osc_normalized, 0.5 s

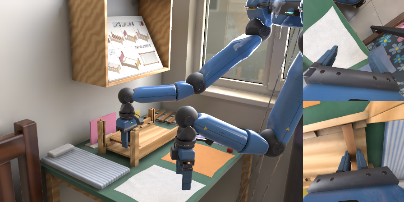R 668 -143 798, -1 0 -100, 67 75 0, 21. L 486 219 831, 0 0 -100, 0 100 0, 94. Base. Camera 706 1154 1399, -11 -95 -29, -99 10 2

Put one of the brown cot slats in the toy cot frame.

[-0.004, 0.000, -0.027, 0.000, 0.000, 0.000, 0.60, 0.000, 0.000, 0.000, 0.000, 0.000, 0.000, -1.00, 0.000, 0.000, 0.000]
